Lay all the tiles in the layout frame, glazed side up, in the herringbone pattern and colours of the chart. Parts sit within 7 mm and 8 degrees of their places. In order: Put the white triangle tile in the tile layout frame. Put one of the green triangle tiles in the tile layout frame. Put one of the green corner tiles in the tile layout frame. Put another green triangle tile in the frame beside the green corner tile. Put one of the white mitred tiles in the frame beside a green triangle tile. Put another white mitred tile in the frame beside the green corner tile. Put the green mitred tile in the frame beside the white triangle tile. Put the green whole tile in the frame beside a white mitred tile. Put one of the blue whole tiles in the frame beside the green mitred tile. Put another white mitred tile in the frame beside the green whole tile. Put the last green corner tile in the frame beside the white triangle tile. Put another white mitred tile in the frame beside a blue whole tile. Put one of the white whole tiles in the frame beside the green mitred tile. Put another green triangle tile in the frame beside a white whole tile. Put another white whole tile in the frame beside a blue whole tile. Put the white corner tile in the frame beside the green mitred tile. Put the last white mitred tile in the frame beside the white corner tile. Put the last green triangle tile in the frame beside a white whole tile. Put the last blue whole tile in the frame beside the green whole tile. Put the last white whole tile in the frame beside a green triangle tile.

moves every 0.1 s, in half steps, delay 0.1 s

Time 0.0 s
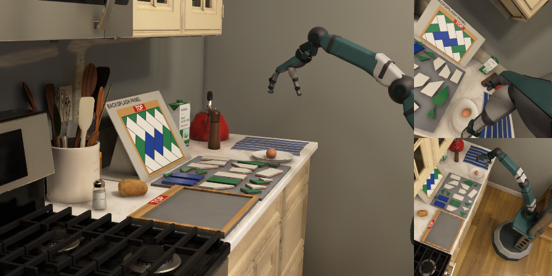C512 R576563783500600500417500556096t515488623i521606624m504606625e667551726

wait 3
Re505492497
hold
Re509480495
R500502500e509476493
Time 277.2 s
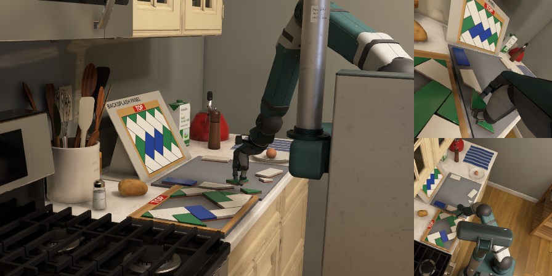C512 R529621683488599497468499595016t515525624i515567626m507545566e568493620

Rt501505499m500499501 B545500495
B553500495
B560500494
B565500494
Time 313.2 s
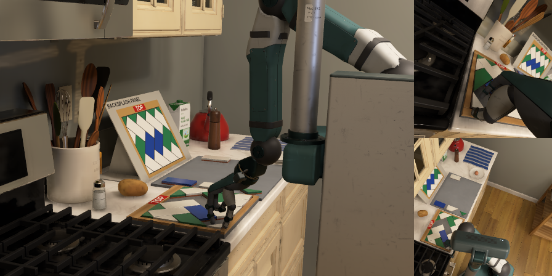C512 R511627600494600494427500569015t515526624i516569626m506543573e541486584

R501478506500502502500m500500501
R500478516500506502500
R499480544497516506500
R495484586494532511500
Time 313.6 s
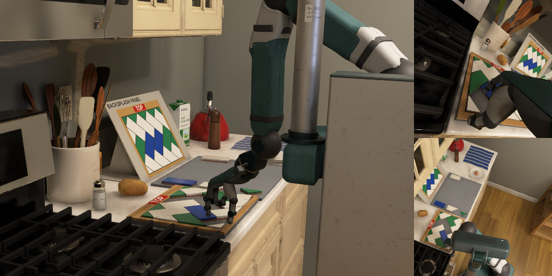C512 R511622602493600493429499571039t515510624i516584626m506543574e543483583

R502490618493544517500
R516496632493550519500
R524500637493550521500
R521500641494550523500
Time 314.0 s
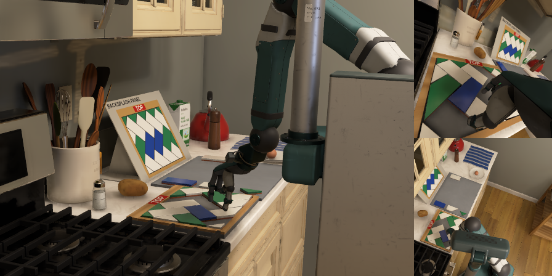C512 R511621626478597493455497589040t515509624i516584626m506543574e549484592

R517502644496546524500
R515502644496544524500
R515502644496542524500
R517506644496540524500
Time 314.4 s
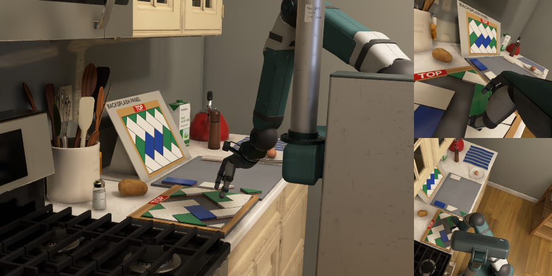C512 R513621656460592499488496599040t515509624i516584626m506543574e556491602

R515510640498536524500
R514514634498534524500
R513514613499528520500
R513512589502522516500
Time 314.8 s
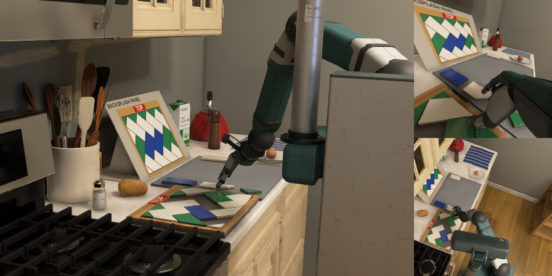C512 R514623684446584508514499599040t515509624i516584626m506543574e561502611

R512508556502514510500
R508506526
hold
hold
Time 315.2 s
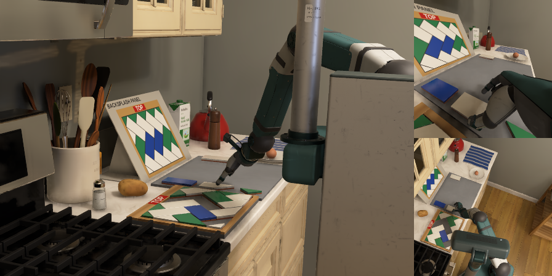C512 R515624694442580513522500598040t515509624i516584626m506543574e563510615

hold
hold
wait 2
R488510502499500504500
R475520504499502506500
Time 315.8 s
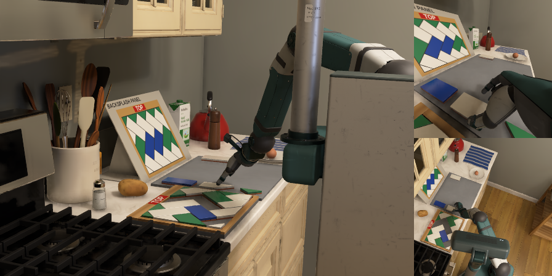C512 R516624694442580513522499598040t515509624i516584626m506543574e563510615

R471526506501500506500
R475524504501500504500
R488516502
R498508500
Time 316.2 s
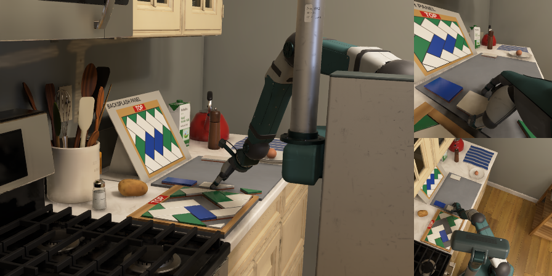C512 R510629695439578514522500598040t515509624i516584626m506543574e561517615

hold
R500502500i499501500
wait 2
Rt500505500i499496500
hold
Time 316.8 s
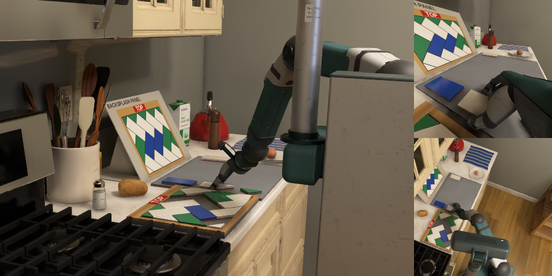C512 R510630695439578514522500598040t515509624i516584626m506543574e561518615

Rt500505500
Rt499500500i500496500
Ri500496500
Ri500496500
Ri500495500
hold
Ri499495499
Ri499495499
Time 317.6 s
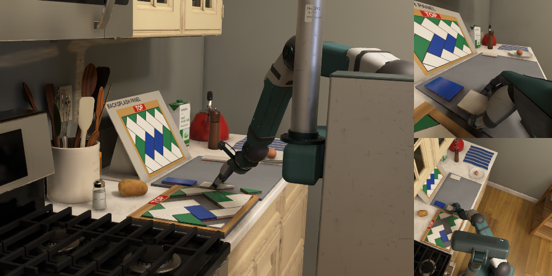C512 R510630696439578514522500598036t515510624i516579626m506543574e561518616

Ri500495500
Rt501502500i500499500
Rt501506500i501495500m500500499
Rt501510500i501491499m500500497
R500500498t501512499i501490498
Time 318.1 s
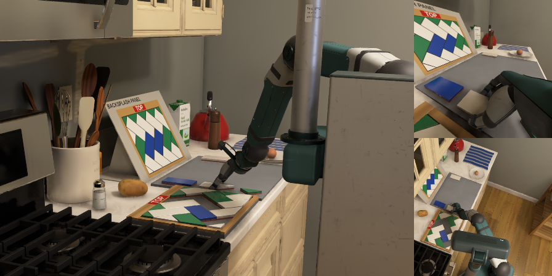C512 R510630695439578514522500598034t515511624i516576626m506543573e561518616

R500492500t500513499i500489498m500500497
R500480500m500500497
R500468500m500500497
R500468498t501512499m500500497
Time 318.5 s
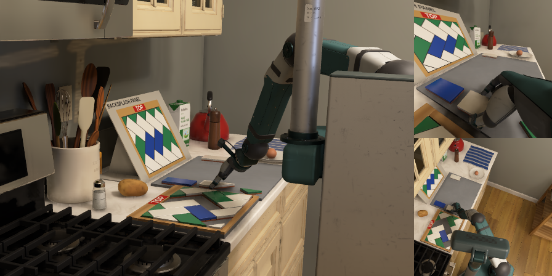C512 R510627695439578514522500598032t514512624i515575625m506543569e561516615

R498478500
Rm500500497
R500498500
R500498500m500500497
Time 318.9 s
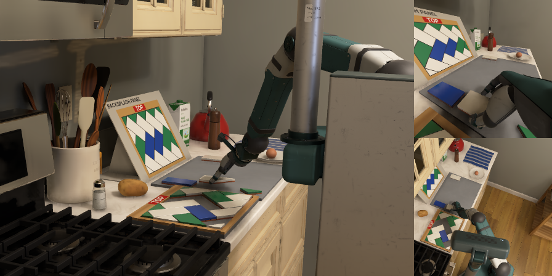C512 R510624695439578514522500598032t514512624i515575625m506543566e561513615

R500496498
R500484484500498498500
R499472465501494496500m500501499
R498464435500488490500
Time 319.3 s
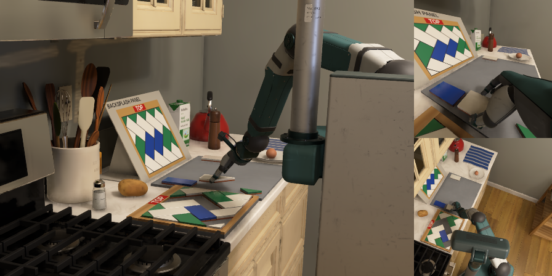C512 R510622693439578513521500598032t514512624i515575625m506543564e561511614

R498464407500480484500
R495476388501476482500
R495490376501474482500
R491498371501470480500
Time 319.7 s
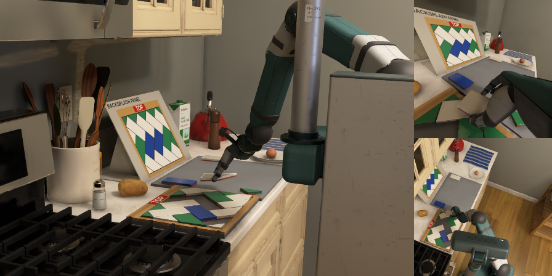C512 R510616673447584506507498600033t514512624i515575625m506544563e560497608

R491498371501468480500
R491498371501468482500
R491500369501468482500
R491502369501464482500
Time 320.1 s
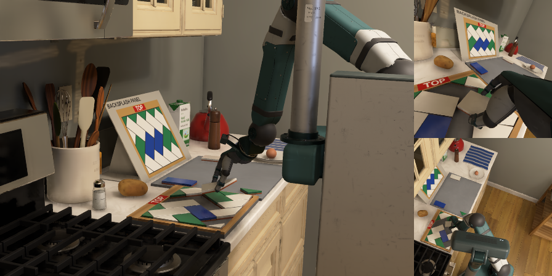C512 R510616647459591497484497599033t514512624i515575625m506544563e556488600

R491504369501462482500
R489510375503462482500
R487514383502464484500
R492514404502470488500
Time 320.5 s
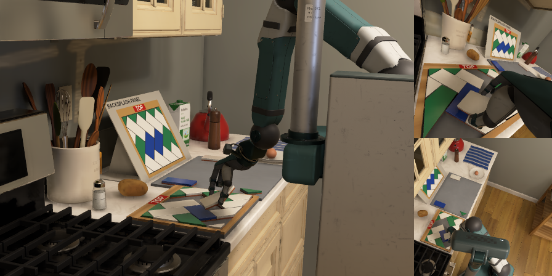C512 R509617621473596490459498591033t514512624i515575625m506544563e551482591

R496510431501480492500
R498506461499488496500
hold
hold
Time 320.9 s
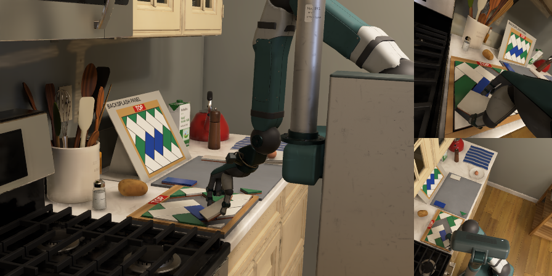C512 R509619609479597487448500585033t514512624i515575625m506544563e546482586

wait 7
R500498500500500500500
hold
hold
hold
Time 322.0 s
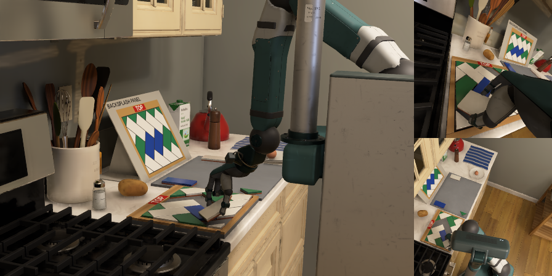C512 R508619609479597487447500585033t514512624i515575625m506544563e546482586

R502508502
R502514502502500500500
R502518502
R500518500
R500512500
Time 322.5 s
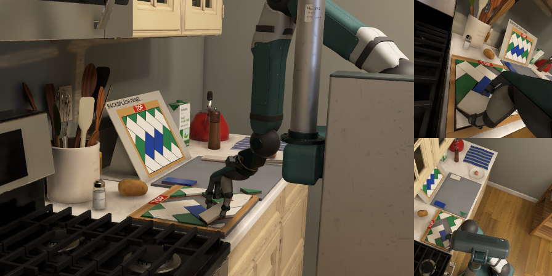C512 R509622609479597488447500585033t514512624i515575625m506544563e545484587

R502508500
R504510501
R504514503
R504510503
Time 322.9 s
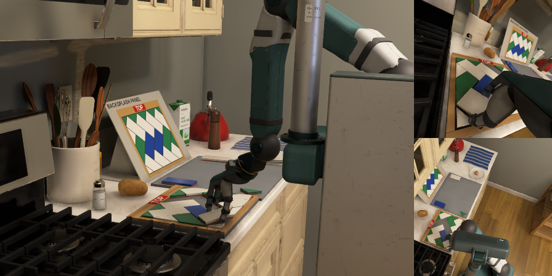C512 R509624609479597488447499585033t514512624i515575625m506544563e544487588

hold
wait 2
Rt501506500i501495500
Rt500501500i500500501
Rt500498500i500502500
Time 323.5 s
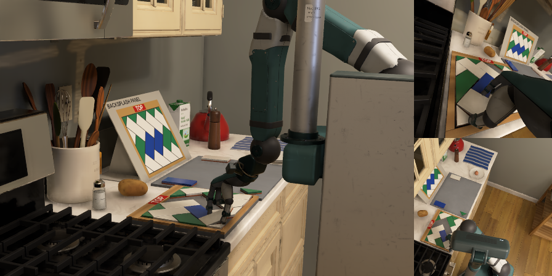C512 R509626609479597488448500585033t514512624i515575625m506544563e543488589

Rt500496500i500504500
Rt500496500
Rt500498500i500503500
Rt500501500
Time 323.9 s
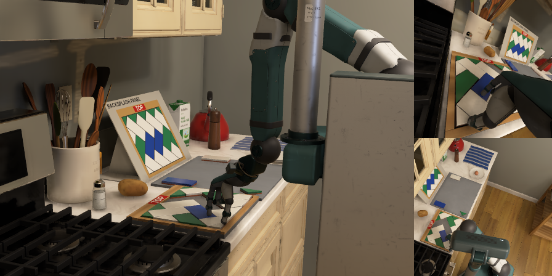C512 R509626610479597488448499585039t514508625i515579626m506544563e543488589

Ri500502499
hold
Ri500503500m500500502
Rm500499506
Rm500498507
Rt501501500m500499507
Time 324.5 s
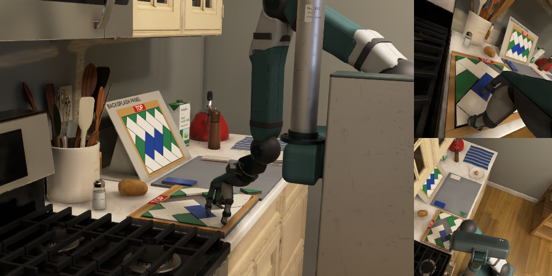C512 R509626610479597488448499585039t514509624i515583625m506543567e543488589

R500498500t501510500i500495500m500500506
R500492500m500501504
R501484506t500504500i500495500
R505478519500504500500t500503500i500495500
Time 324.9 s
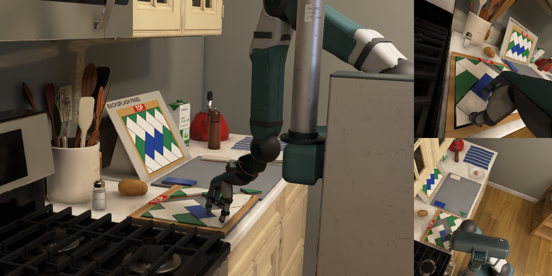C512 R509625610479597488448499585029t515517625i515579625m506543574e544487588

R517480545500512500500t500501500i500497500
R536486580500520500500t500506499i500494499m500500498
R551494607500526500500t500501500i500498500m499500500
R556498622500528500500t500505499i500494499m500500499
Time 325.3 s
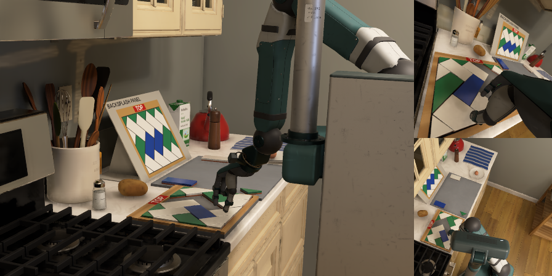C512 R514621622478597490457499590023t515520624i515573625m506544573e549484591

R559500628500528498500t500499500i500501500m500500501
R561500631500528498500
R561500633500526500500i500503501
R561502633502524500500
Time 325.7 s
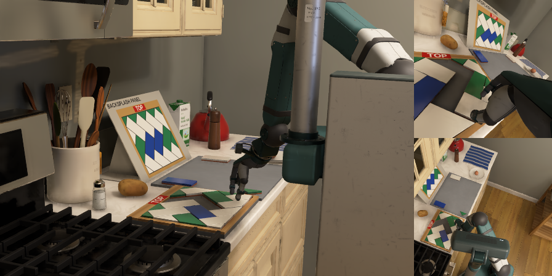C512 R525621648477597494476500597023t515521624i515574625m506543574e560486601

R561506631502522500500t500499500
R558508624502520500500
R553510607500516500500
R542512583500512500500
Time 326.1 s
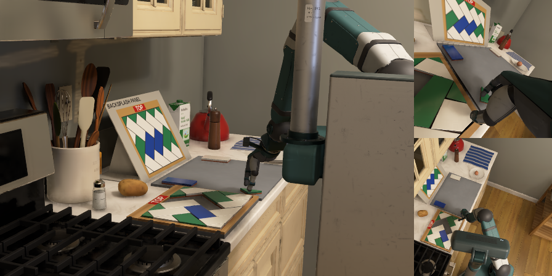C512 R536622674476597498491500600025t515520624i515575626m506543574e569492610

R526508553502508500500
R513504522
hold
R504500501
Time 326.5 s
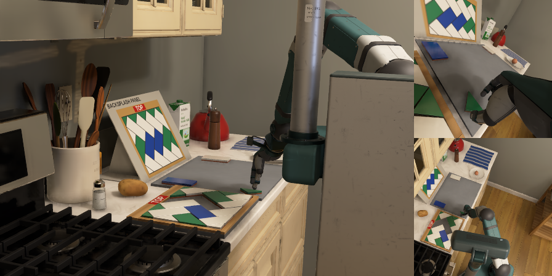C512 R541624683476597499496500600025t515520624i515575626m506543574e573497614

hold
hold
hold
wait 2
R494510499
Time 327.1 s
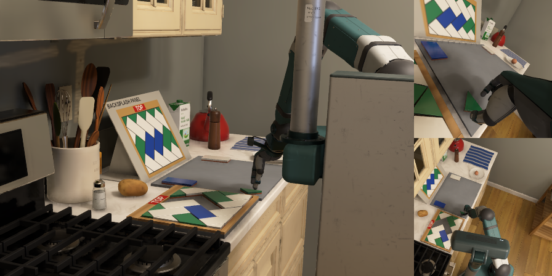C512 R541624684476597500496499600025t515520624i515575626m506543574e573497614

R488520498498500502500
R488524498
R490522499
R494516499
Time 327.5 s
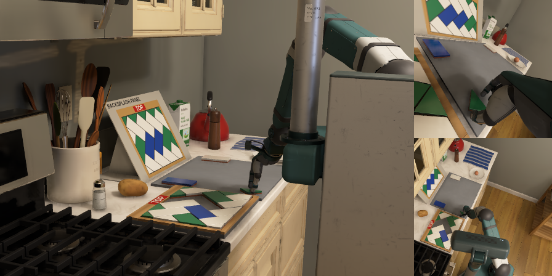C512 R539628683476597498496501600025t515520624i515575626m506543574e572500615

R498510500
hold
hold
Rt500505500i500494500
hold
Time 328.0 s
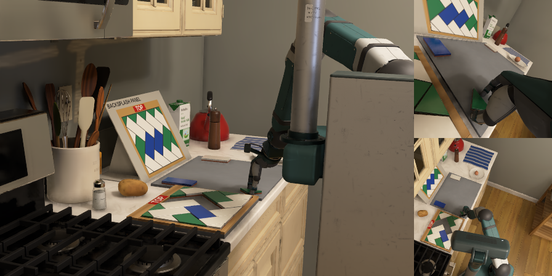C512 R539630683475597499496500600024t515520624i515574626m506543574e571502616

hold
Rt500503500i500493499
Rt500503500
Rt500500501i500499500
Rt500502499i500496499
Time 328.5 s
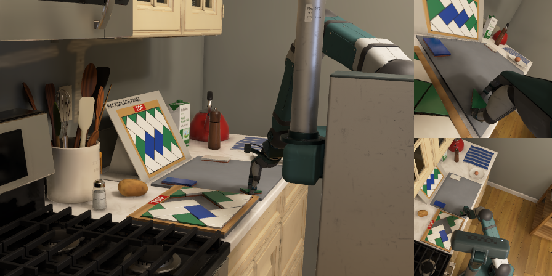C512 R539629683475597499496500600016t515525624i515569626m506543574e571502616

Rt500506498i501492498m500500497
Rt500509497i501489497
R500492500m500500497
R500480500t501507499i501492499m500500497
R500470500t501504500i501496500m500500497
R500468498t501503500i501497500m500500497
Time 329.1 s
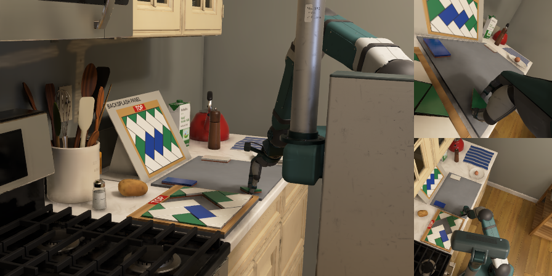C512 R539628683475597499496500600015t515526624i515567625m506544570e571501615

R500476500m500500497
Rt500503499
Rt500505499i500495499
hold
